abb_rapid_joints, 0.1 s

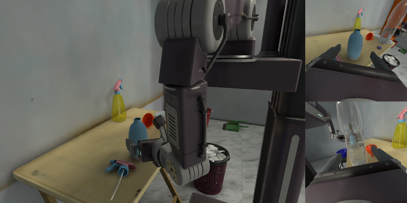R joints 52 110 58 48 98 9, 315 -202 104, 16 99 0, 99 -16 1, 110. L joints 81 91 98 58 69 -12, 284 288 104, 69 -67 -28, -71 -70 -7, 110. Torso joints 718. Camera 32 766 388, 41 -87 -27, -91 -42 -1
T_ROB_R: MoveAbsJ [52.0,109.5,57.9,48.1,98.2,8.7], vmax, fine, tool0;
T_ROB_R: g_MoveTo 110.0;
T_ROB_L: MoveAbsJ [80.8,91.1,97.8,57.5,68.7,-11.8], vmax, fine, tool0;
T_ROB_L: g_MoveTo 110.0;
Set_torso [718.3];

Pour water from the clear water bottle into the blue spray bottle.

T_ROB_R: MoveAbsJ [52.5,110.8,57.1,48.0,98.3,9.0], vmax, fine, tool0;
T_ROB_L: MoveAbsJ [82.5,95.1,96.7,60.1,68.9,-10.8], vmax, fine, tool0;
